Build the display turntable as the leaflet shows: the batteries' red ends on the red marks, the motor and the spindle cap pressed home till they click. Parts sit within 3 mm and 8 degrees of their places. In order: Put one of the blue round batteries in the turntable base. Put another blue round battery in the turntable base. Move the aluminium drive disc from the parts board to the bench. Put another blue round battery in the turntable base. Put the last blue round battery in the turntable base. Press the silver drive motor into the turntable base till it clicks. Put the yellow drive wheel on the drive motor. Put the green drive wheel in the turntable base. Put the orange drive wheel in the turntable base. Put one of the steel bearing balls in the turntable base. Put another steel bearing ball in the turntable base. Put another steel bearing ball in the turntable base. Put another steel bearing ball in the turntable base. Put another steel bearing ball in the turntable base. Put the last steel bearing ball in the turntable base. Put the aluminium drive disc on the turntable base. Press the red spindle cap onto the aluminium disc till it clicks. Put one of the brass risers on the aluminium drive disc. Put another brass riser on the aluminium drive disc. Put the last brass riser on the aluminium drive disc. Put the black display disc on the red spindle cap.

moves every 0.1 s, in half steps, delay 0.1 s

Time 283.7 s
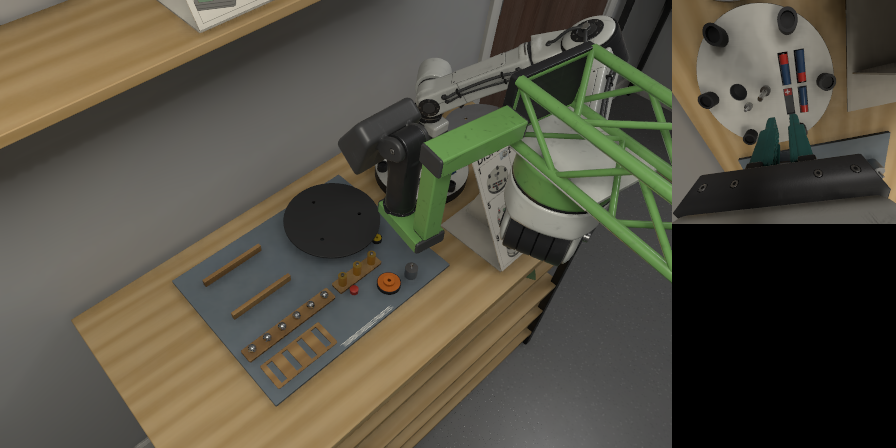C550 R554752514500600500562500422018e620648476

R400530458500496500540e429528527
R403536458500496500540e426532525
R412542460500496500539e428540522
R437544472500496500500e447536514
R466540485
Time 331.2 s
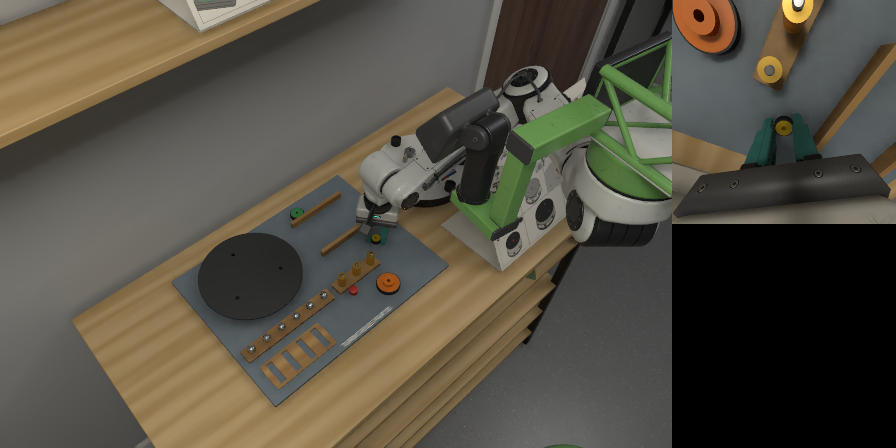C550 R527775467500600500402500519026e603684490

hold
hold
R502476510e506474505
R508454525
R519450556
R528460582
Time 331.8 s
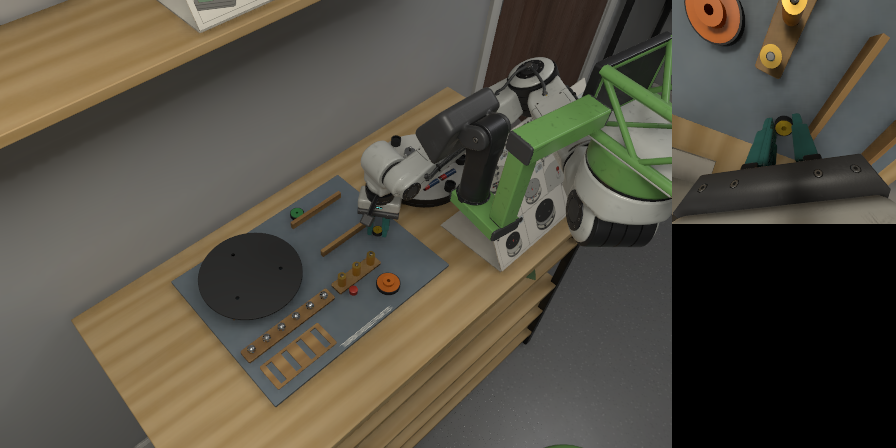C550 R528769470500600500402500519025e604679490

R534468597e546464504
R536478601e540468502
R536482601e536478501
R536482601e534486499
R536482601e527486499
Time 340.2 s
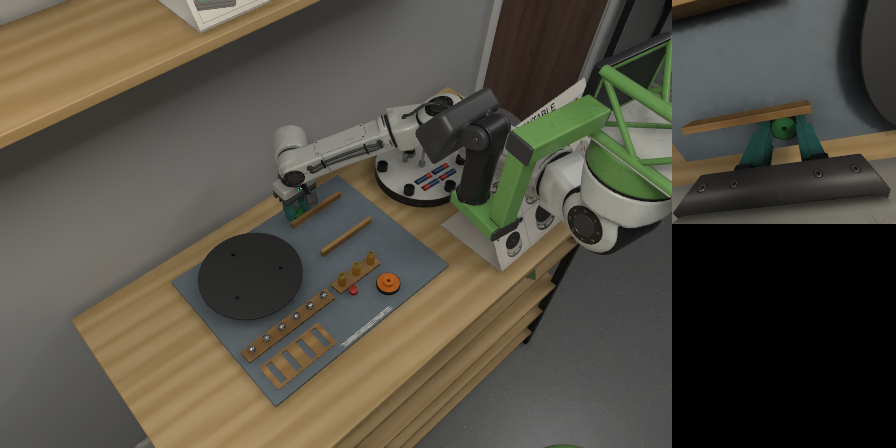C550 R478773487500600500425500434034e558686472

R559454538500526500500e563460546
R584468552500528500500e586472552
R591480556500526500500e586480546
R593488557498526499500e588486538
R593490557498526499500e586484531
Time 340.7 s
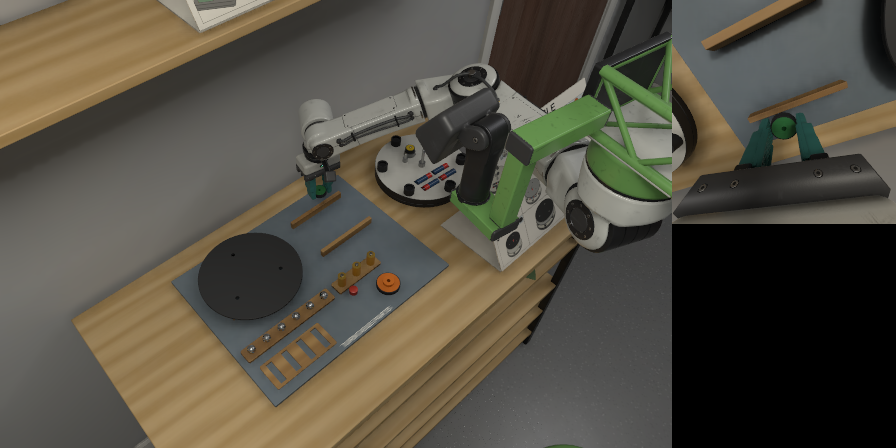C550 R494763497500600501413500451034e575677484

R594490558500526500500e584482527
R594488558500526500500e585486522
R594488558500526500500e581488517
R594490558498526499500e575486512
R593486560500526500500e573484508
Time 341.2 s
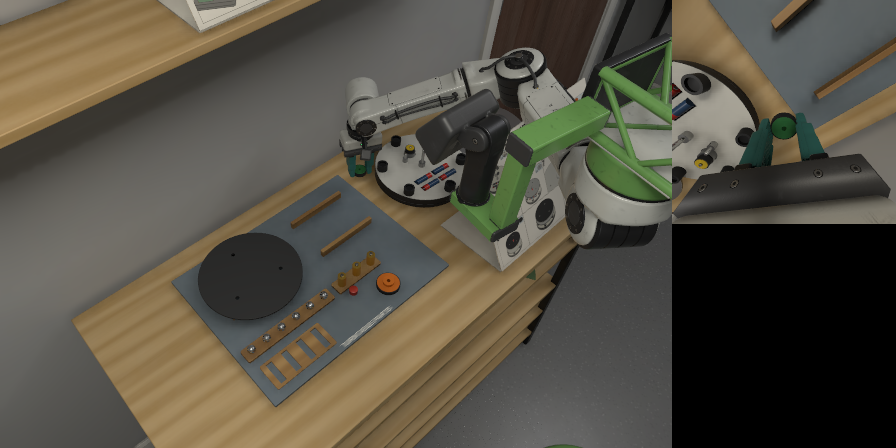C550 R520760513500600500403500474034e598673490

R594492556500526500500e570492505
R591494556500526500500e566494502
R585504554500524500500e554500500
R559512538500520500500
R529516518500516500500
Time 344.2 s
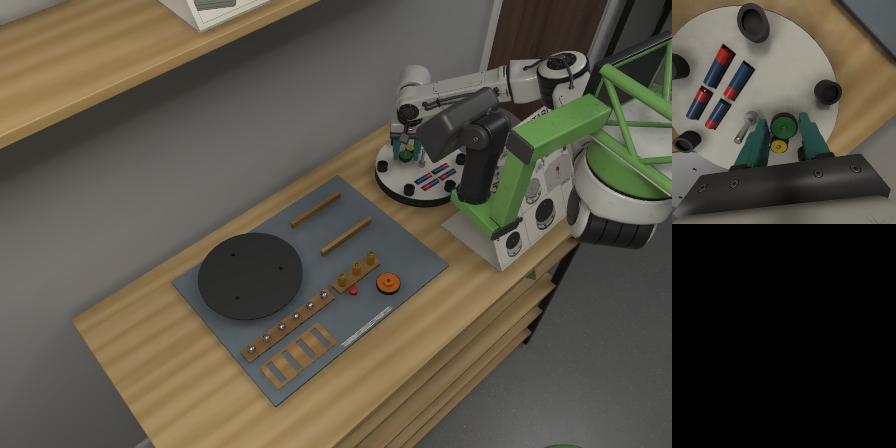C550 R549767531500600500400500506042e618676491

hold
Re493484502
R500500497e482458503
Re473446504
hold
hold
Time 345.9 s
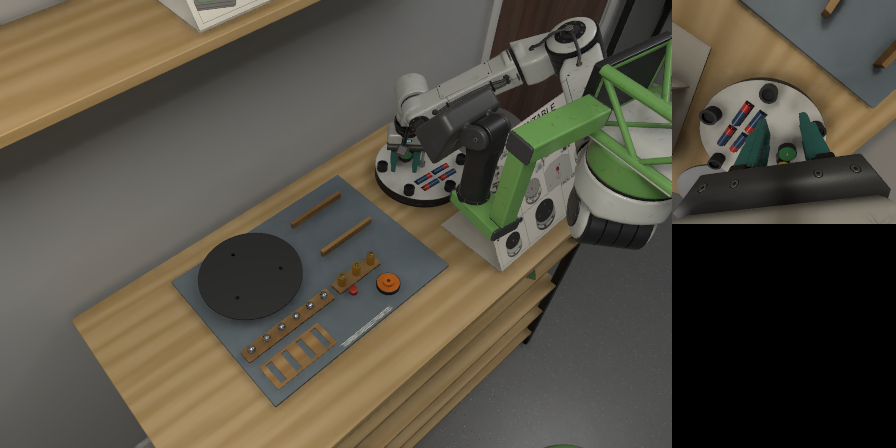C550 R545758508500600501400500506042e618657491

R483504391e484498500
R483502394e479502501
R483504394e473506501
R485504392e468512502
R485504392e460516501
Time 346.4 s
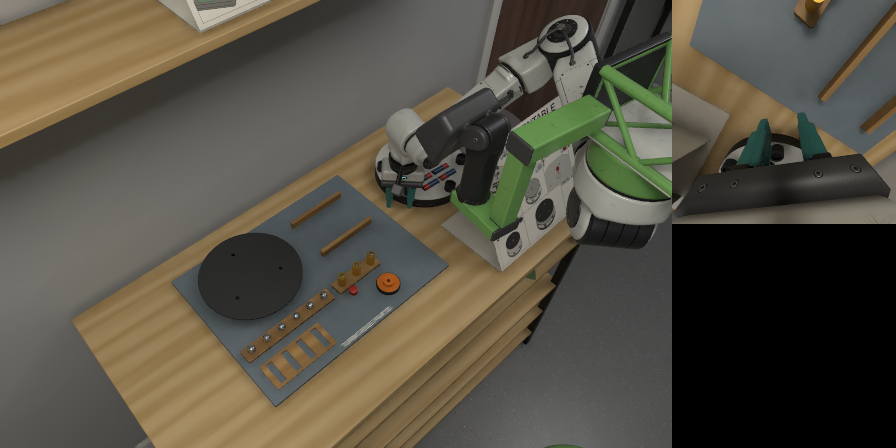C550 R540759479500600501400500506038e613657491

R483504394e458520502
R483504391e447528498
R482504392e443530497
R483510394e437536495
R486516403e434542490
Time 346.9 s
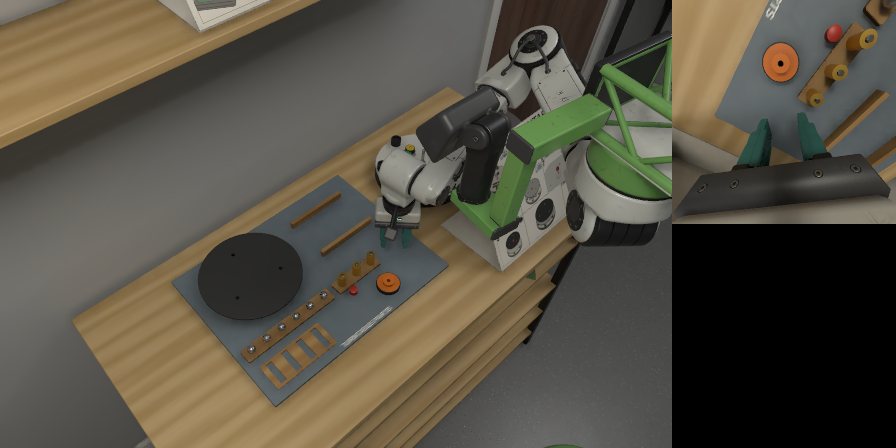C550 R535761450500600501400500506038e600663491

R490524430
R494530459e479556494
R498520483
hold
R500500500
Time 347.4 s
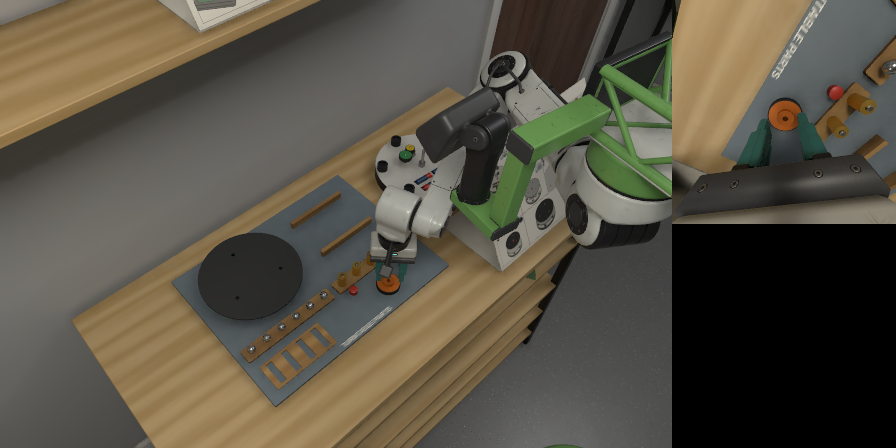C550 R533766434500600500400500506038e590675489

hold
hold
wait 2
R499512502e506520499
R497524503e511538499
R499528502e510540498
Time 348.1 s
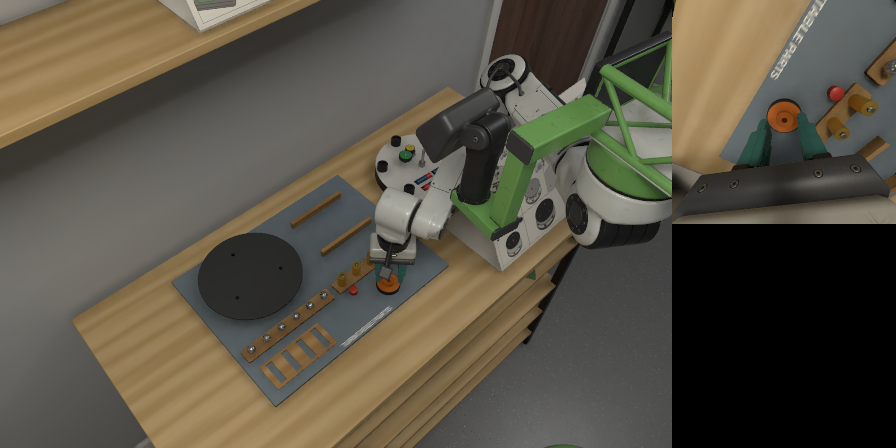C550 R532768434500600500400500506038e590677489

R500522500e508536496
R500512500
R500504500
hold
R501500498500500500462
hold
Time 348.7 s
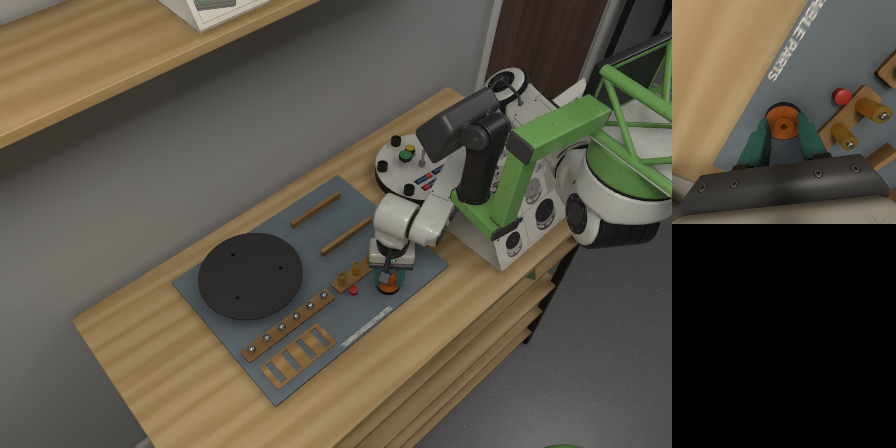C550 R532772434500600500400500506038e592684488

hold
hold
hold
hold
hold
hold
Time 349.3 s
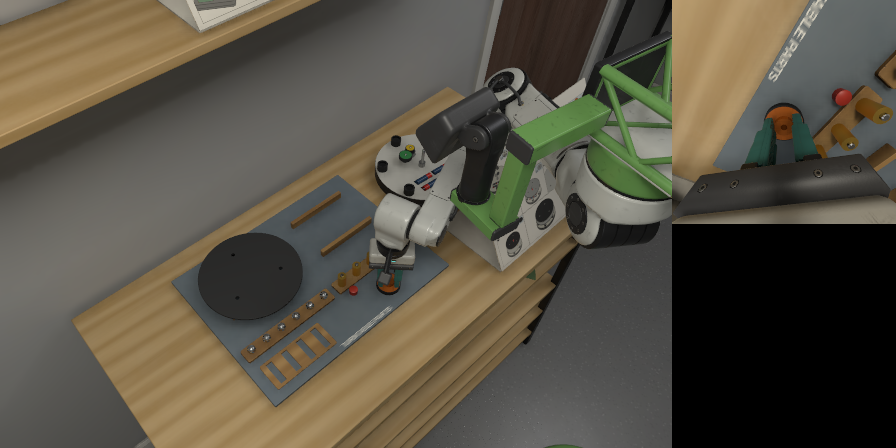C550 R532772434500600500400500506025e592684488

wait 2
R503480513
R509460530
R516456559
R524464581e565446515
R528470595e571442511
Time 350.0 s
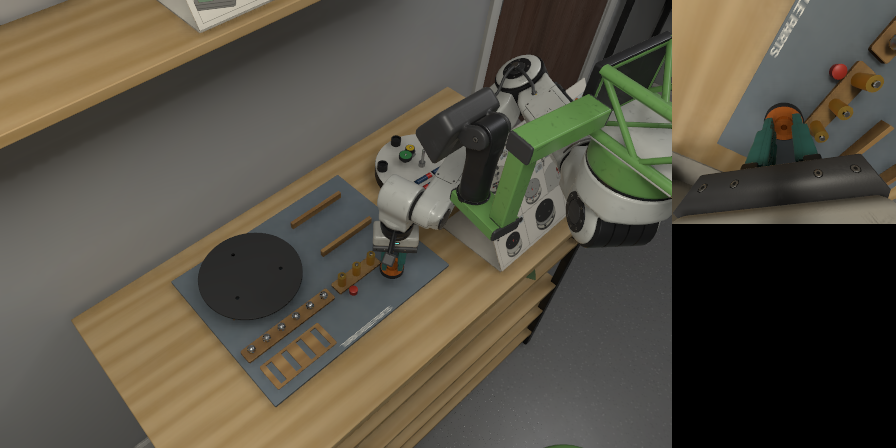C550 R535765443500600500400500506025e598678490

R529474598e569450507
R527476600e566456502
R527478600e562460499
R529480601e555466496
R530480599e546468494
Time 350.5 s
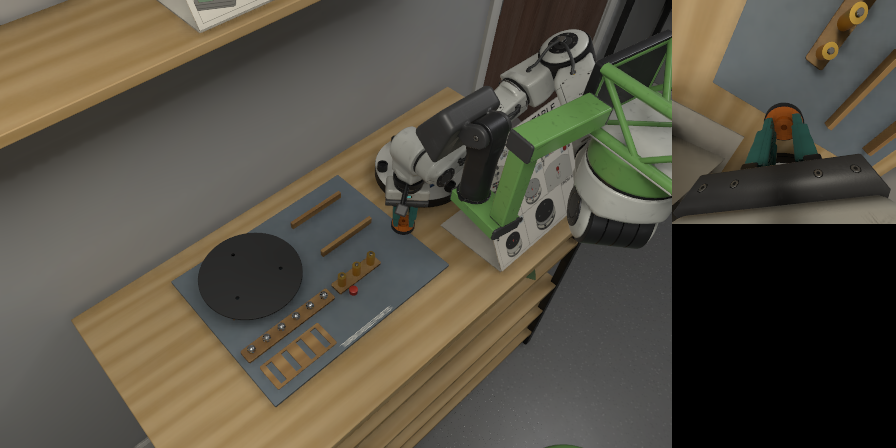C550 R543759470500600500400500506025e617665491

R527476600e539466493
R527478600e536476493
R529478598e529478493
R529478598
R527478600
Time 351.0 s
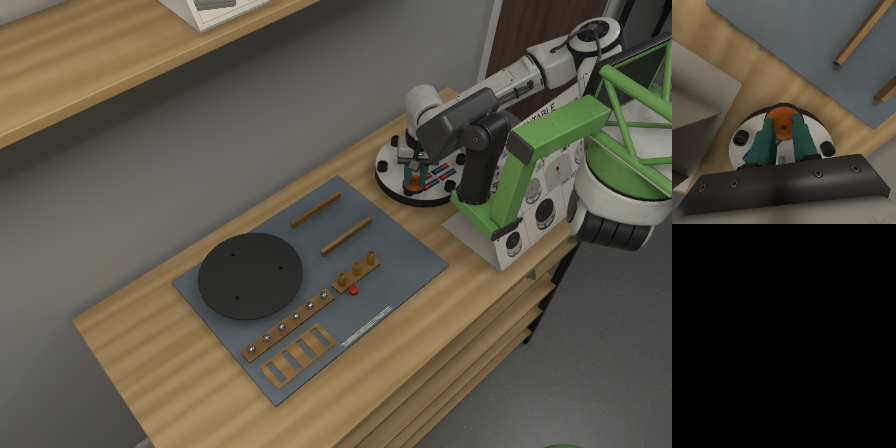C550 R551753497500600500400500506025e628657489

R529478601
R529482598
R527488591e496502502
R519502569
R513514541
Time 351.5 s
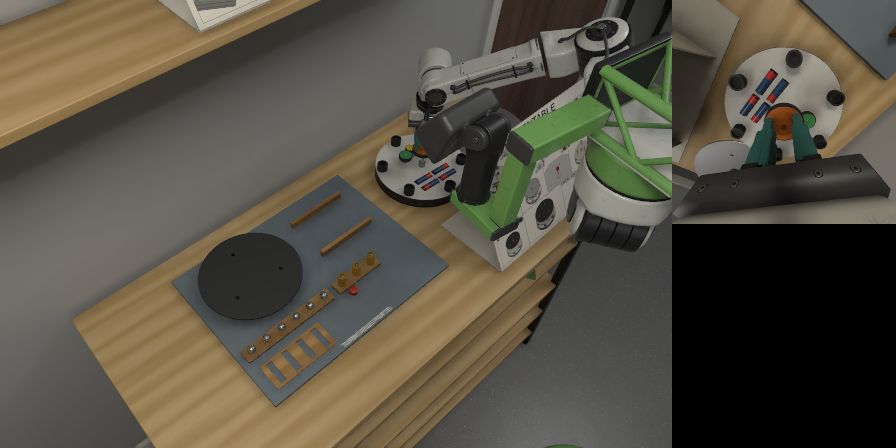C550 R558749523500600500400500506025e631657489

R506514518
hold
hold
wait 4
R498504499
R498510499
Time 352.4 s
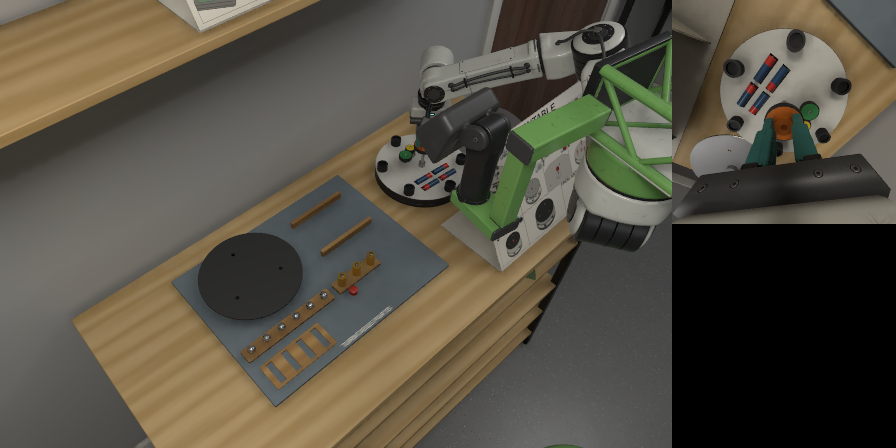C550 R560751526500600500400500506025e630659489

R498510499
R500510500
R500514500
R500518500
R500522500
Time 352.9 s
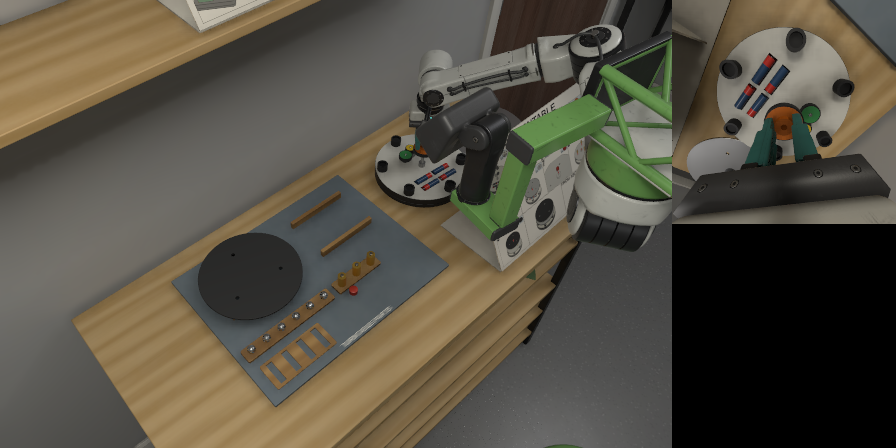C550 R559754526500600500400500506025e629661489

R501526498
R501528498e493512502
R500526500
R500522500
R500518500
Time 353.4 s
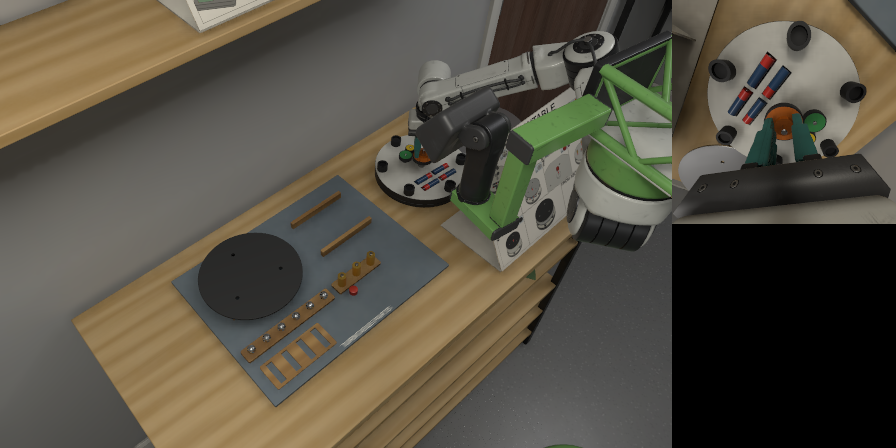C550 R559761526500600500400500506025e628665490

R500510500
hold
hold
R501500498500500500511
hold
hold
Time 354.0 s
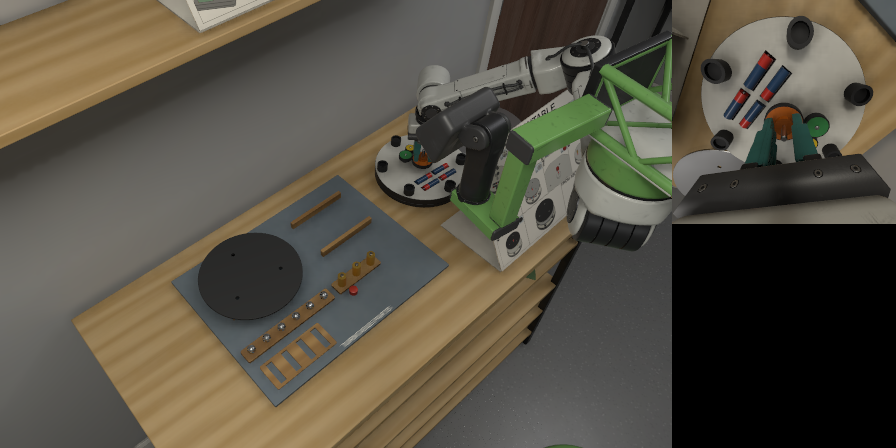C550 R559764526500600500400500506025e628667490

hold
hold
hold
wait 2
R500474500
R497448497
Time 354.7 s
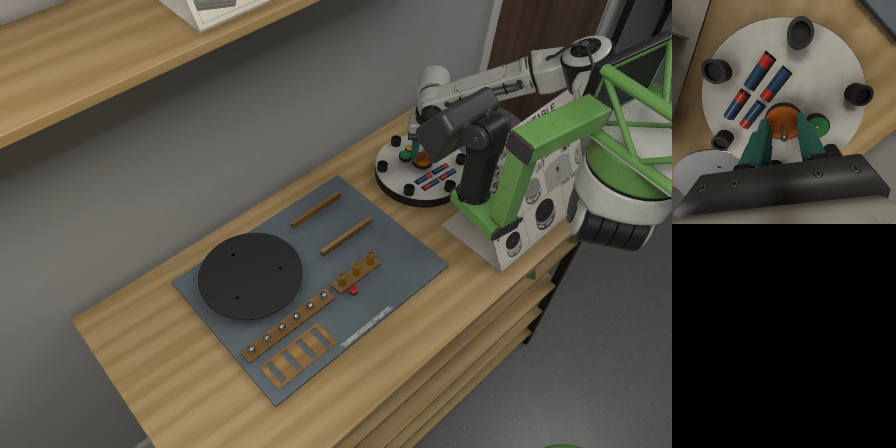C550 R560764526500600500400500506036e628667490

R485438480500502500500e505458497
R470446458e494458498
R450468434500502500500e479470501
R439490417500502500495e466486504
R434502410500502500500e457500506
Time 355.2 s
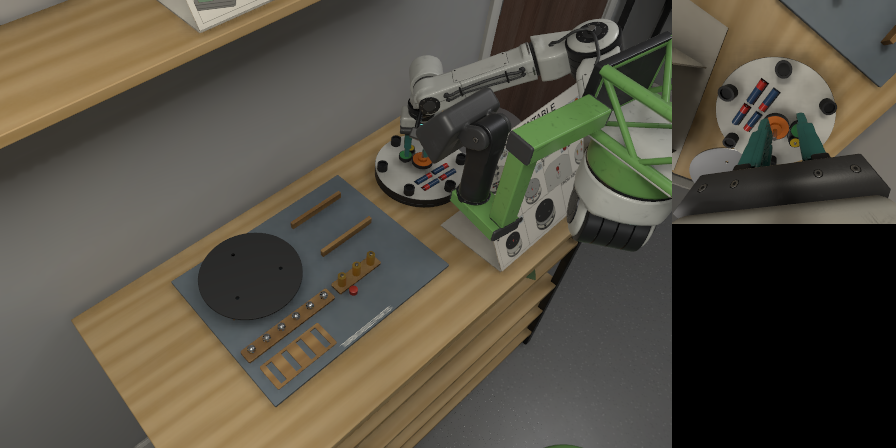C550 R551751516500600501400500507036e627658489

R434508410497502500500e454508506
R432508409497504500500e449506505
R432508409e441508503
R435508409500502500500e438508501
R434508410500502500500e432512499
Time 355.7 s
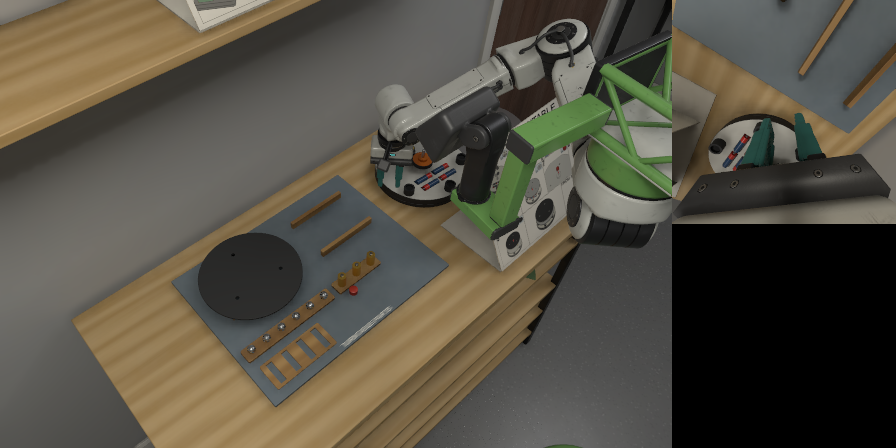C550 R533753491500600500400500510031e613659491

R434506410e428516496
R432508409500502500500e424518492
R435508409e422518488
R435506409499502502500e419516483
R434506410499504502500e420518479
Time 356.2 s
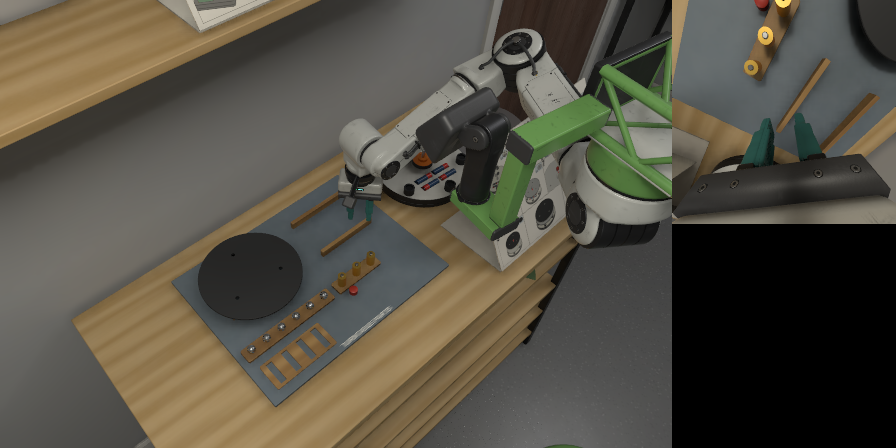C550 R515755467501600500401501512031e593663489

R432508409e413520473
R432506409502502501500e414522469
R433506412502502501500e413516461
R435512409500502500500e417522456
R434504410e415516449
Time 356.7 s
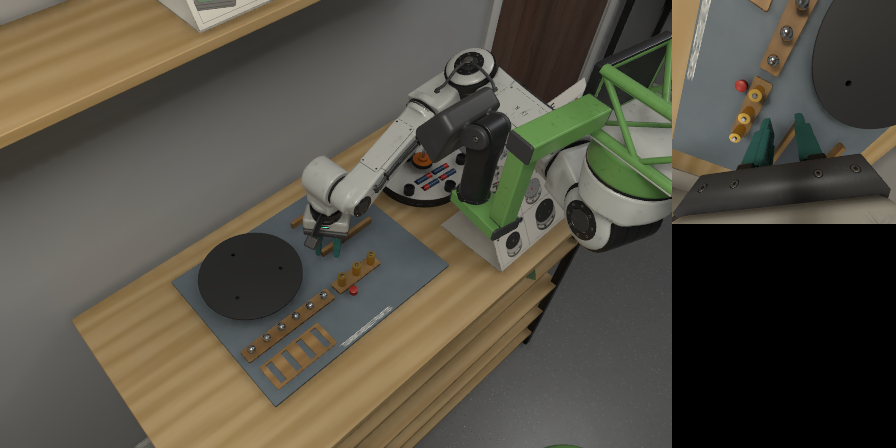C550 R496758443500600500401500514031e569668482

R434506410500502500500e417518443
R432506409e420520437
R433508407499502502500e423522433
R434506410499504502500e427518428
R434506410e432516422
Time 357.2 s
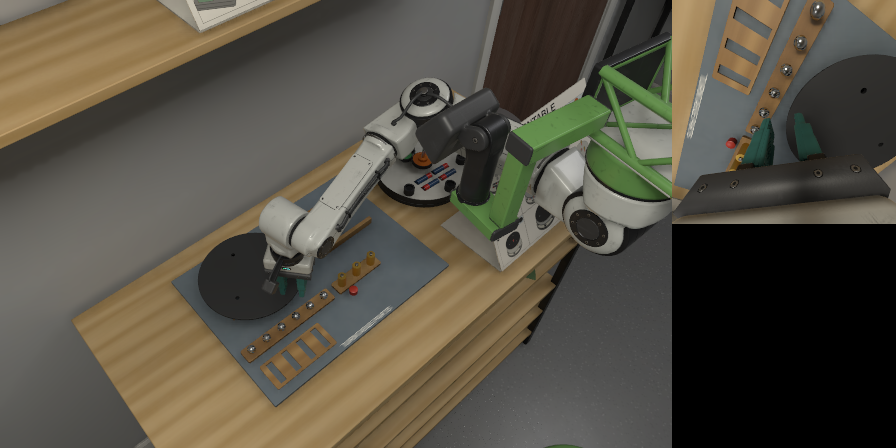C550 R478760418500600500401500516031e547673466

R434508410e436520417
R435512411502502501500e441520411
R440518415e448522409
R454520437499502502500
R472526465499502502500
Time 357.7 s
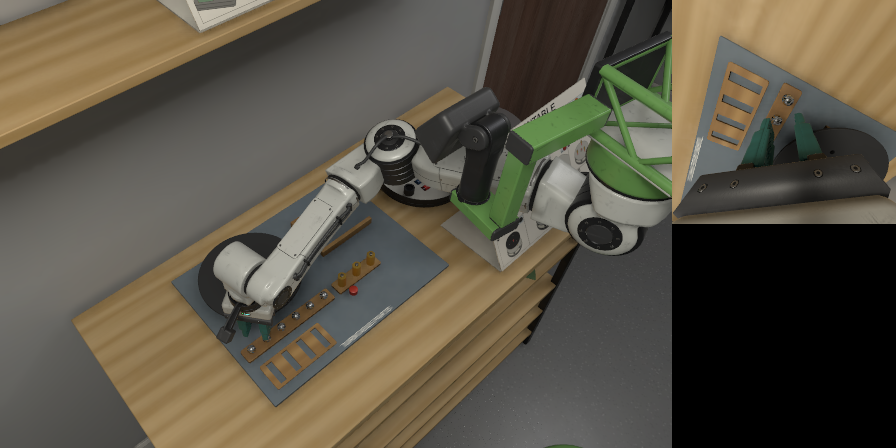C550 R460763395500600500402500518031e530678442

R487518487
hold
hold
hold
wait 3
R501510498
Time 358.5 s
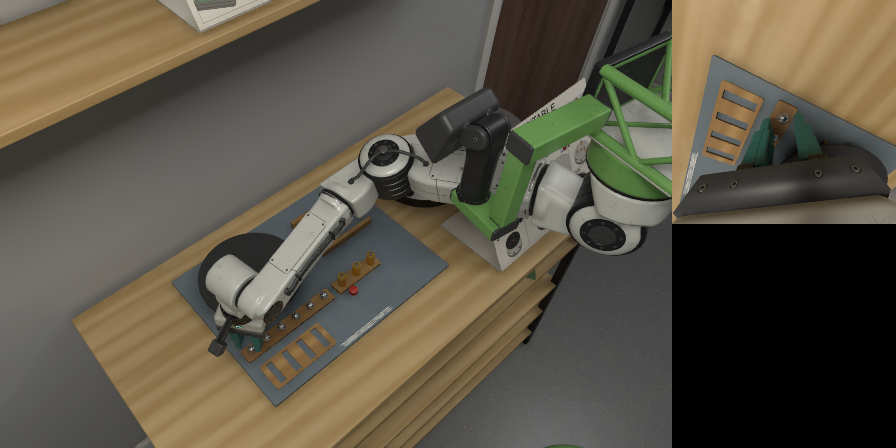C550 R458766392500600500402500519031e527682436

R503524497
R501530498
R500524500
R500514500
hold
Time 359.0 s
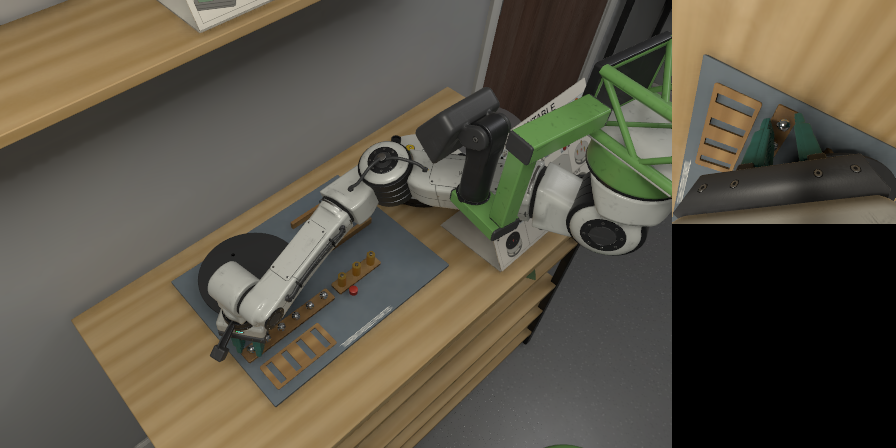C550 R458772392500600500402500519031e527685435

hold
R502498501500500500469
hold
hold
hold
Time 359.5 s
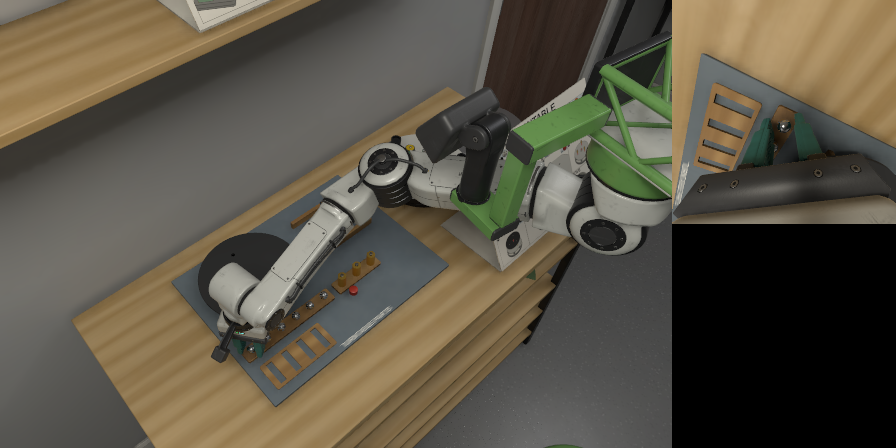C550 R458772392500600500402500519031e527686435

hold
hold
hold
hold
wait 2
R505476507e501480514
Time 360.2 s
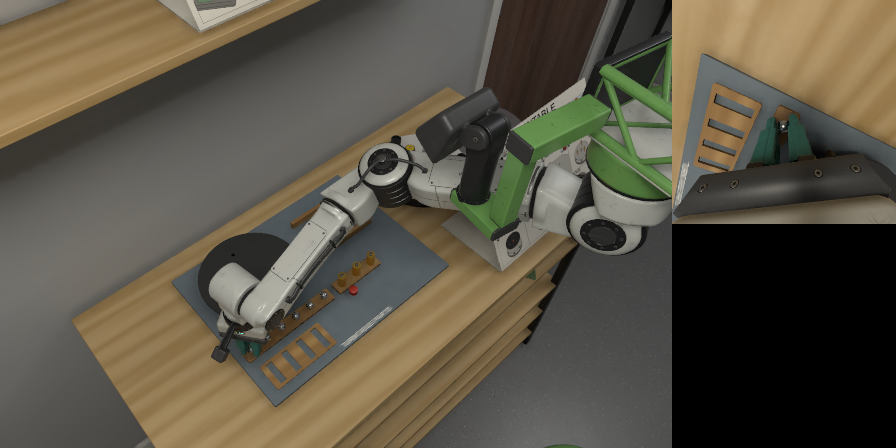C550 R458772392500600500402500519017e527686435

R515456517e508466532
R534454543e525464561
R554466567e543470584
R564478580e553478590
R568488581e559482586
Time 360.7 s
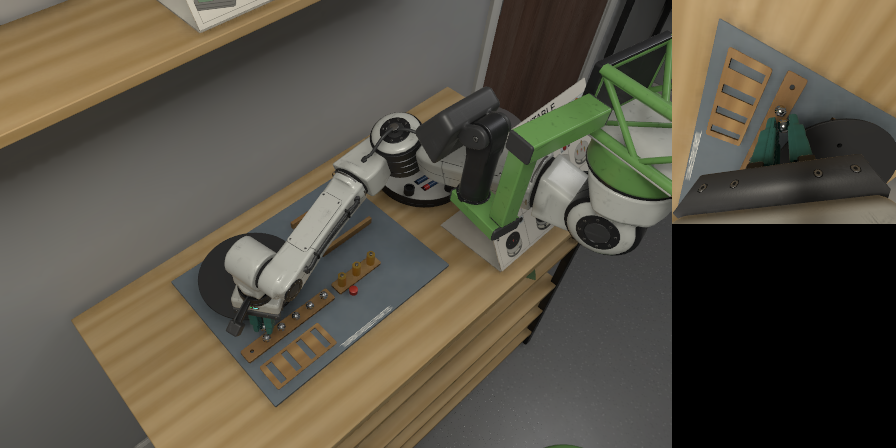C550 R467763403499600500402499519017e533679447

R568494584e559482579
R568494584e568484575
R567492583e568480568
R567494580
R568494581
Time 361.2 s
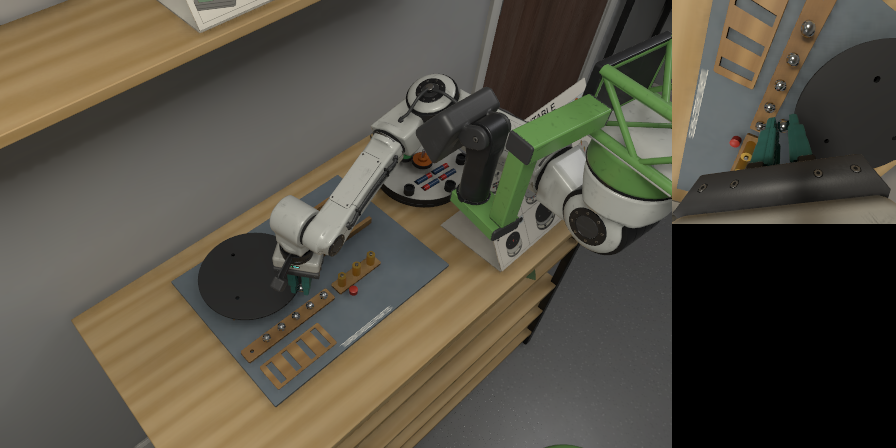C550 R485762425500600500402500519017e550673469

R567490583e581482556
R567494583e577478547
R565494581e577478542
R567492583e582482541
R567492583e586482537
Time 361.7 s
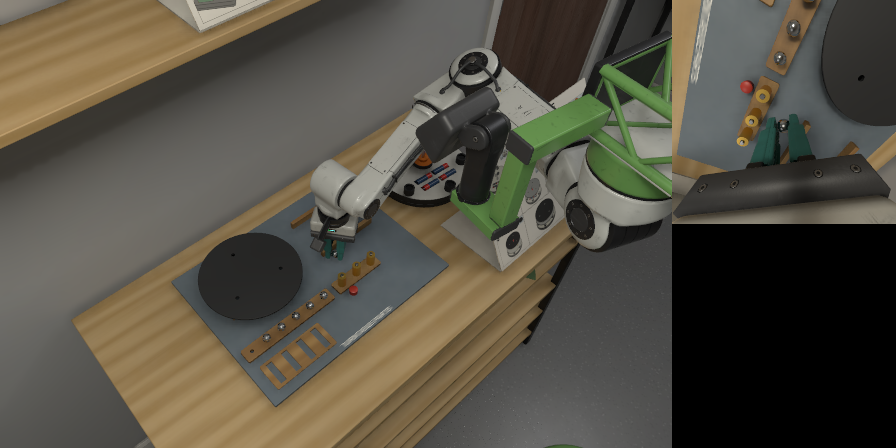C550 R504760447500600500402500519017e572669483

R567494583
R565492581e582476523
R567492583e581476517
R567492583e580478513
R567492583e578482509
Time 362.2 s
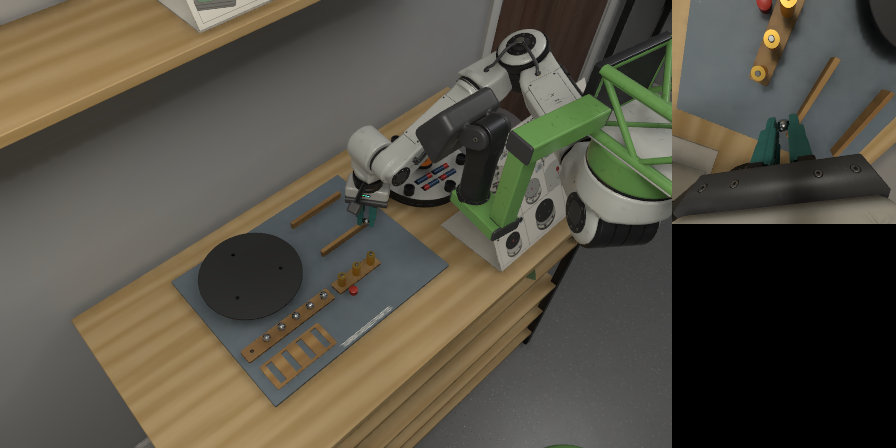C550 R522758469500600500402500519017e595663490

R565492581e576480505
R567494583e571486501
R567494583e568486499
R565496581e562488496
R560504575e555498496
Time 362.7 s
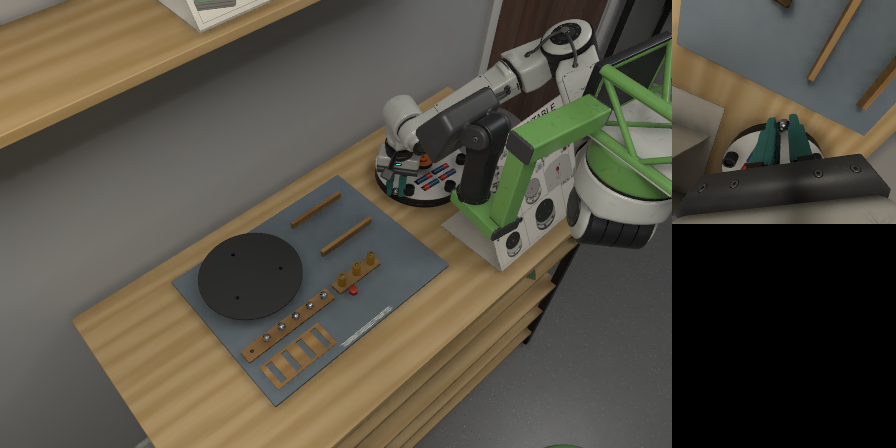C550 R540756491500600500402500519017e616659491

R546514555e534504496
R528520533
R511514514
hold
R500500500
